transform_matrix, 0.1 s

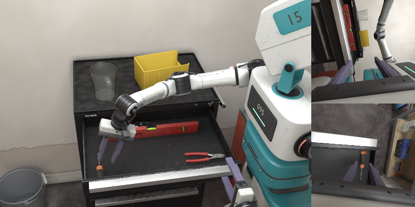R 667 -123 118, 32 0 -95, 95 -7 31, 42. L 239 33 141, 0 -100 -1, 0 -1 100, 90. Camera 692 871 1123, -16 -78 -60, -98 18 3
right matrix: 0.066 0.947 0.316 0.667 0.997 -0.071 0.005 -0.123 0.027 0.315 -0.949 0.118; gripper: 0.042
left matrix: 1.000 0.000 -0.005 0.239 -0.005 -0.011 -1.000 0.033 0.000 1.000 -0.011 0.141; gripper: 0.090

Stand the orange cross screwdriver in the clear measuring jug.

right matrix: 0.023 0.961 0.276 0.671 0.999 -0.030 0.021 -0.113 0.028 0.276 -0.961 0.112
left matrix: 1.000 0.000 -0.005 0.239 -0.005 -0.011 -1.000 0.032 0.000 1.000 -0.011 0.142
